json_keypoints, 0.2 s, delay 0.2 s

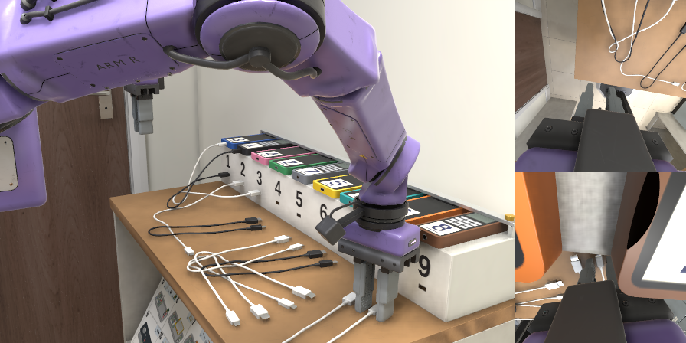R 513 -318 13, 0 0 -100, 30 -95 0, 23. L 371 272 172, 0 0 -100, 1 -100 0, 26. Base. Camera 73 -811 387, 45 85 -27, 88 -47 0
{"right": {"points": [512.6, -317.8, 132.8, 506.2, -297.7, 12.8, 519.0, -338.5, 12.9]}, "left": {"points": [371.2, 271.8, 292.4, 371.3, 248.6, 172.4, 371.0, 294.5, 172.4]}, "base": [0.0, 0.0, 0.000]}

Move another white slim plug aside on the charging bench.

{"right": {"points": [512.5, -318.0, 132.8, 509.7, -308.7, 12.8, 515.7, -327.8, 12.9]}, "left": {"points": [371.0, 272.0, 292.4, 371.1, 248.9, 172.4, 370.8, 294.8, 172.4]}, "base": [-0.1, 0.0, 0.000]}
